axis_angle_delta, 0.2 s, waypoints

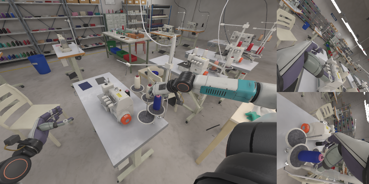R 422 -450 1039, 33 -38 -87, 76 65 0, 74, tips 15 2 122, 21 91 122, 4 92 123, -12 92 120, -28 92 103. L 554 22 1094, 27 -96 -9, -96 -27 4, 93, tips 15 10 122, 21 -103 119, 4 -105 123, -13 -106 119, -28 -101 98. Camera 99 -53 1467, 62 -48 -62, -61 -79 0

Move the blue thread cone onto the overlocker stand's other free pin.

right position: 1.1 -1.2 -2.9; rotation: -0.24 -0.96 -0.12 0.1; gripper: 5.6; thumb: 0.0 0.9 0.0; index: 0.0 -1.1 0.0; middle: 0.0 -1.1 0.0; ring: 0.0 -1.1 0.0; little: 0.0 -0.5 0.2
left position: 0.0 0.0 0.0
